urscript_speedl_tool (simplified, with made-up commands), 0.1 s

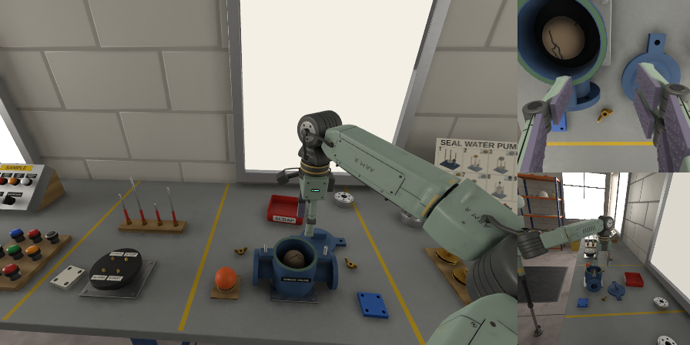R 126 400 474, 0 100 0, 6 0 100, 60. Base. Camera 1366, 0 48 88, 100 0 0

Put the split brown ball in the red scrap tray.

speedl(in_tool([0.092, -0.142, 0.015, 0.00, 0.00, 0.00]), a=5)
rq_move(128)
set_base([0.000, 0.000, 0.00])
